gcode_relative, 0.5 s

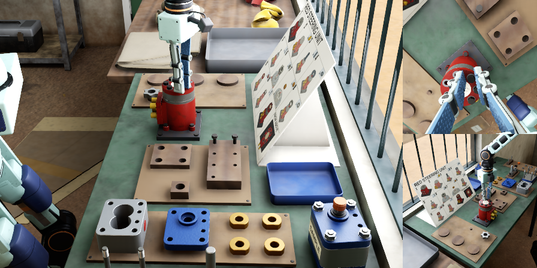R 490 17 969, 0 1 -100, -63 -78 0, 19. Base. Camera 314 -1095 1527, 16 83 -53, 98 -21 -2

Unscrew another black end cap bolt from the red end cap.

G91 G1 X-3.5 Y-1.4 Z0.3 A0.2 B0.1 C-39.4 S8.1
